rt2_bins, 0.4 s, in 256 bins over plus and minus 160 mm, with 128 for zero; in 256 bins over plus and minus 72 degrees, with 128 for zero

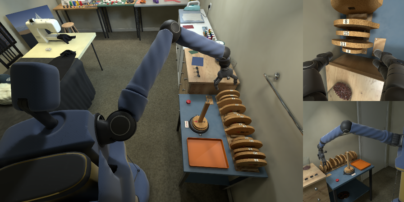R 451 -1093 187, -14 -31 -94, 24 91 -34, 120, tips 0 -72 177, 15 70 178, -15 71 178. Base. Camera -282 -339 1060, 63 -9 -77, -20 -98 -5

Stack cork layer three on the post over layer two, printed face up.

0 131 123 128 127 126 127 53 128 128 128 128 128 128 128 128 128 128 128 128
